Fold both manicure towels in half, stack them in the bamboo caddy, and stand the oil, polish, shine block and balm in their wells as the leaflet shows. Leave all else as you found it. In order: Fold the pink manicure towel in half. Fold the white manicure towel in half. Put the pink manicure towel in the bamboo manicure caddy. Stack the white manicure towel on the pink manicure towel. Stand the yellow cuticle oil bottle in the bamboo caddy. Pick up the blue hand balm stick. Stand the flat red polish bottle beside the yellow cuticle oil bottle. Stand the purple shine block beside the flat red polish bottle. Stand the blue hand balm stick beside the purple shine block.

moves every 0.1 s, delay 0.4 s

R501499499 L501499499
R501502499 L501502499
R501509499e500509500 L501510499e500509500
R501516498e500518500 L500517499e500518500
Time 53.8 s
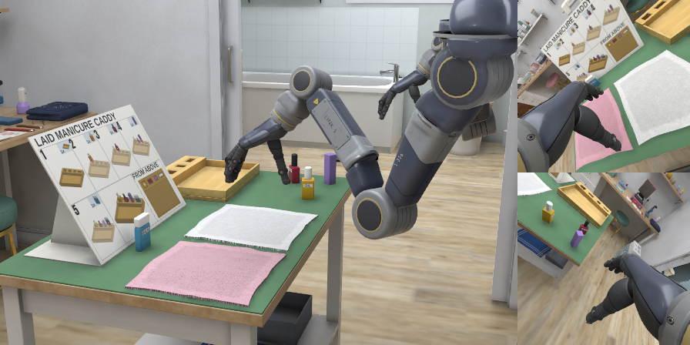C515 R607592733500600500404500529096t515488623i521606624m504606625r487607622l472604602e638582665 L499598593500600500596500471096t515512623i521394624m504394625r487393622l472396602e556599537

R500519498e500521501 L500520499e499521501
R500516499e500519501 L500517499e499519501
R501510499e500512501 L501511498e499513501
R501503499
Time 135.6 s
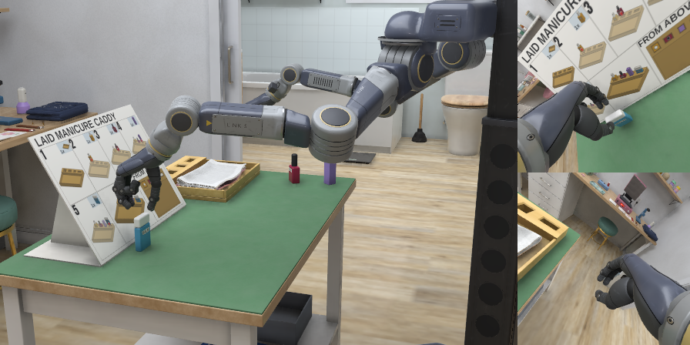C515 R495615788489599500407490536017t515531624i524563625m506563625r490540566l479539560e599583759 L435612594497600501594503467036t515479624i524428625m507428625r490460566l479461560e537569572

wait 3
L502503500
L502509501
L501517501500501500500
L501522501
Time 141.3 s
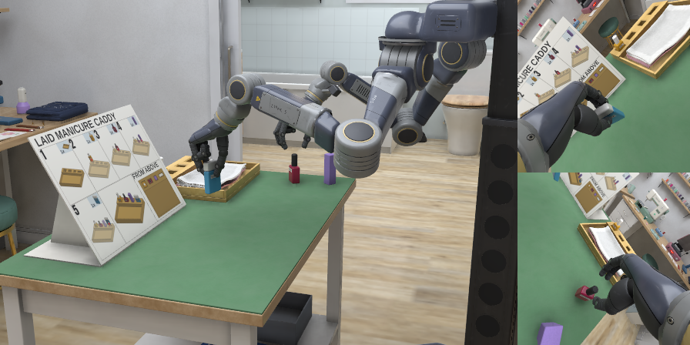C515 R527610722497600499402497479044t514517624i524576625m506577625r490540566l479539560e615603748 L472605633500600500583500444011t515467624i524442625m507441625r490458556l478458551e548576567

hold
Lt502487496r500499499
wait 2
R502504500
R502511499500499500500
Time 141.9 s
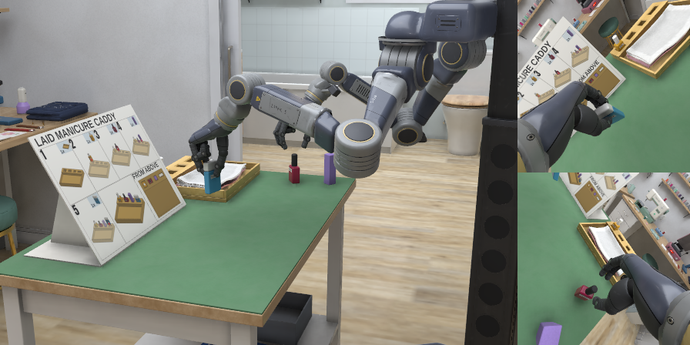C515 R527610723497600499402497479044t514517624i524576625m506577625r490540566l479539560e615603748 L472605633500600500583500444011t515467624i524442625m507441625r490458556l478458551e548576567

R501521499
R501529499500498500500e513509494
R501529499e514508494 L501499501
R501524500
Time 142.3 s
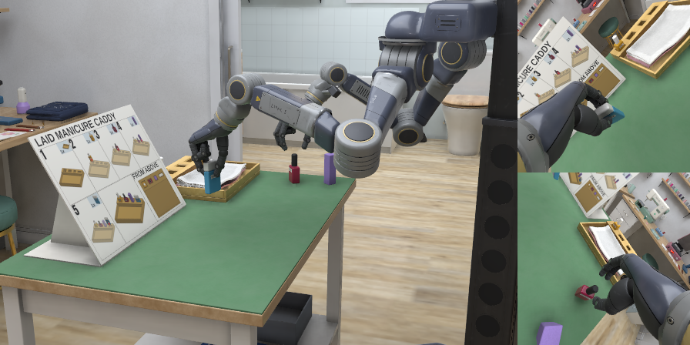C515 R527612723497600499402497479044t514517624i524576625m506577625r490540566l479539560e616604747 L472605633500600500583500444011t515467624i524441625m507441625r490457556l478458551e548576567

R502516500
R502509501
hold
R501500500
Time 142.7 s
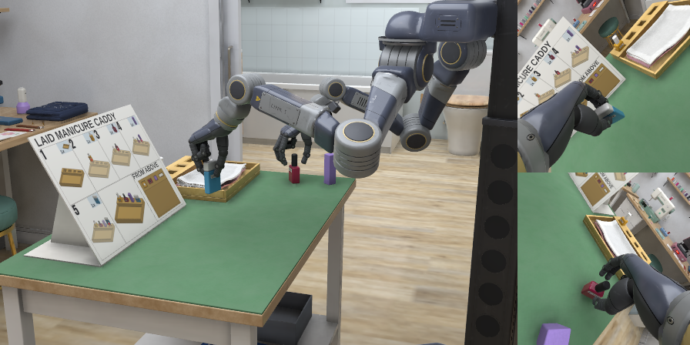C515 R527624722497600499403497477044t514517624i524576625m506577625r490540566l479539560e621607744 L471605633500600500583500444011t515467624i524441625m507441625r490457556l478458551e548576568

Rt501504500i500496500m500496500
Rt501505500
Rt500505500i500496500m500496500
Rt500504500i500496500m500496500
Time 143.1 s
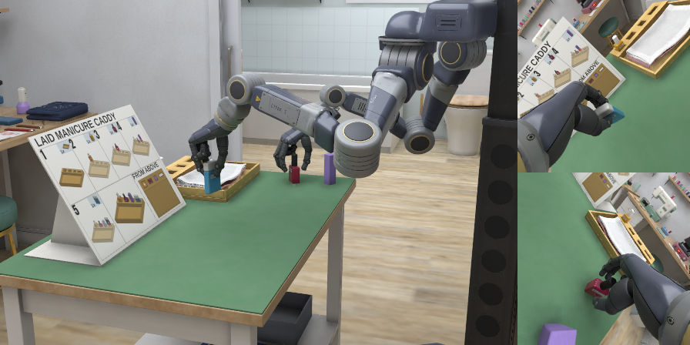C515 R527627722497600499403497477044t514517624i524576625m506577625r490540566l479539560e623608743 L471605633500600500583500444011t515467624i524441625m507441625r490457556l478458551e548576568

Rt500503500i500496500m500496500
Rt500503500i500496500m500496500
Rt500503500i500496500m500496500
Rt500503500i500496500m500496500
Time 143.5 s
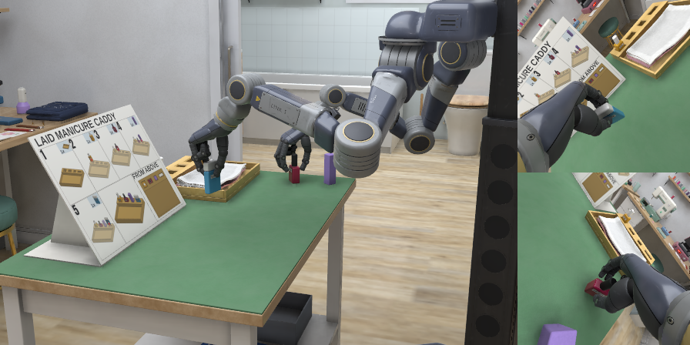C515 R527627722497600499403497477034t515523624i524571625m506571625r490540566l479539560e623608743 L471605633500600500583500444011t515467624i524441625m507441625r490457556l478458551e548576568

Rt500503500i500496500m500496500
Rt500503500i500496500m500496500
Rt500504500i500496500m500496500
Rt500501500i499500500m501500500
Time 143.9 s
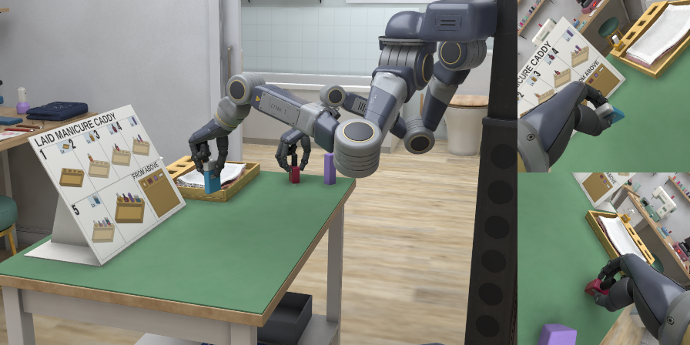C515 R527627722497600499403497477025t515526624i524566625m506566625r490540566l479539560e623608743 L471605633500600500583500444011t515467624i524441625m507441625r490457556l478458551e548576568

Rt500506498i499498499m500498499r500500499l500500499
Rt501512497i499496499m500496498r500500497l500500497
Rt501514496i499494498m499494497
Rr500500497l501500497
Ri499492498m500493498r500500497
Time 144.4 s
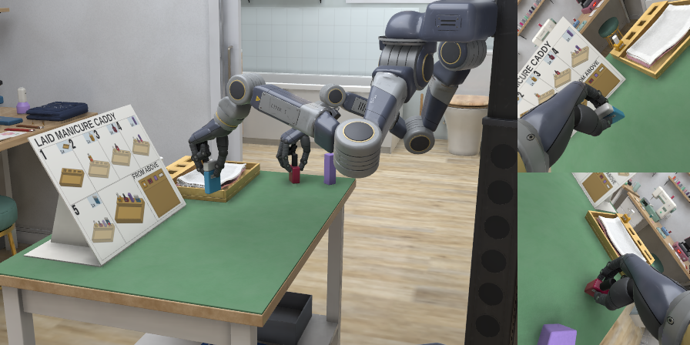C515 R527627722497600499403497477021t515527624i523564625m506564625r490540566l479539559e623608743 L471605633500600500583500444011t515467624i524441625m507441625r490457556l478458551e548576568

Rl501501498
Ri500493498r500500497l500500498
L502499501
R501496501r500501497l500500498 L504499504
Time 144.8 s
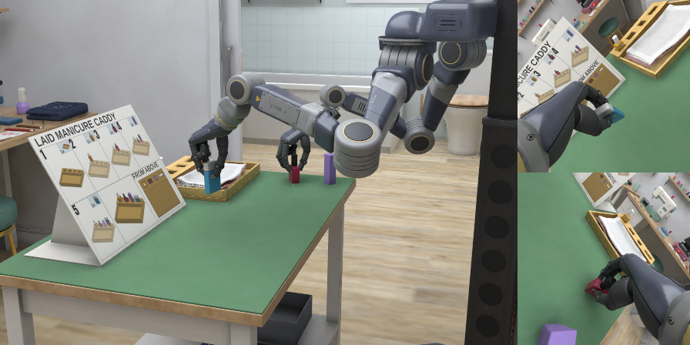C515 R527627722497600499403497477019t516529624i523563625m506563625r490540562l479539556e623608743 L471605633500600500583500444011t515467624i524441625m507441625r490457556l478458551e548576568

R501491502500501500500 L508499510
R499487504500504501500 L513499518
R498486508500508501500r499501499l500501499 L517498525e493500504
R497487512500512500500 L519498528e491500506
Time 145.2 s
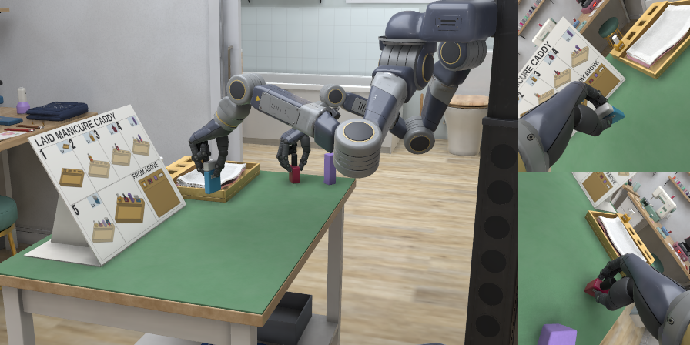C515 R527626722497600499403497477019t515529624i524563625m507563625r490540559l479540553e622608743 L472605634500600500583500444011t515467624i524441625m507441625r490457556l478458551e548576568

R496489514500516500500 L519499528e491502507
R495491516500518500500m499493497r500501499l500501499 L515499521
R495492517500518500500 L509499513
R495492517500518500500 L505499506
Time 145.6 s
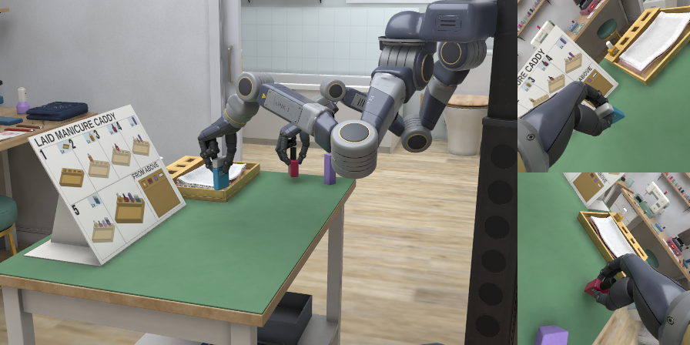C515 R525621726497600499401497488019t515529624i524563625m507563625r490541557l478541552e620607744 L478604643500600500583500444011t515467624i524441625m507441625r490457556l478458551e546577569

R494492517501518500500
R495493517501518500500
R495493516500518500500
R495492517500518500500
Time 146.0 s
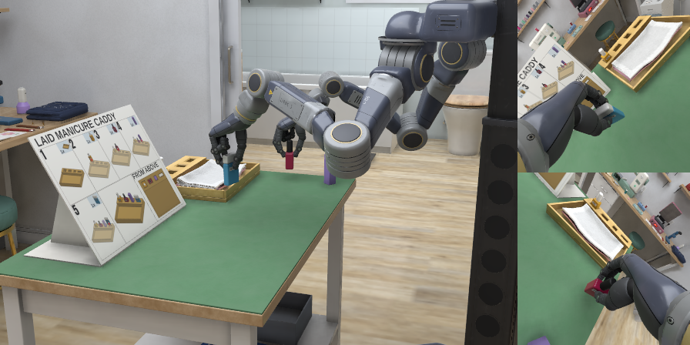C515 R523617733497600500401497516019t515528624i524563625m506563625r490542556l478542551e617605745 L482605650500600500583500444011t515467624i524441625m507441625r490457556l478458551e544577571

R495492517500518500500
R494493517500518501500
R494493517500518500500
R495492517500518500500e485489504
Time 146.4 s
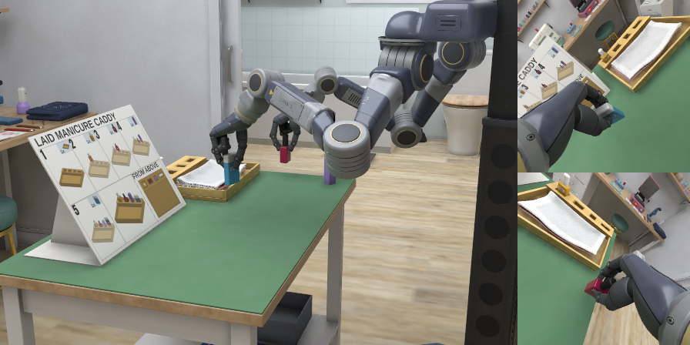C515 R520614740497600501409497542019t515528624i524563625m506563625r490542556l478542551e612603745 L483604650500600500583500444011t515467624i524441625m507441625r490457556l478458551e544577571

R495492517501518500500
R495493517501518500500
R495493517500518500500
R495492517500518500500
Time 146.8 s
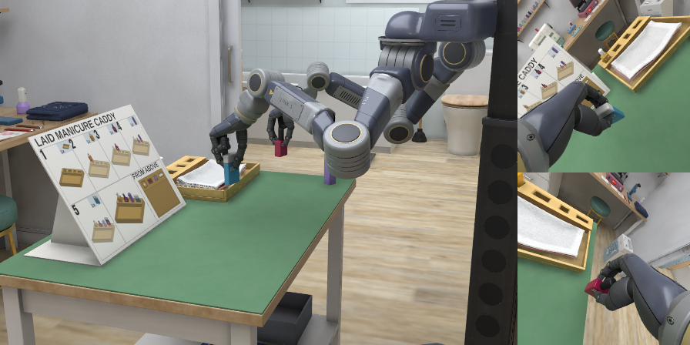C515 R517611748498600502424497565019t515528624i524563625m506563625r490542556l478542551e606599746 L483605650500600500583500444011t515467624i524441625m507441625r490457556l478458551e544577571

R495492517500518500500
R495493517500518500500
R495493516500518501500
R495492517500518501500
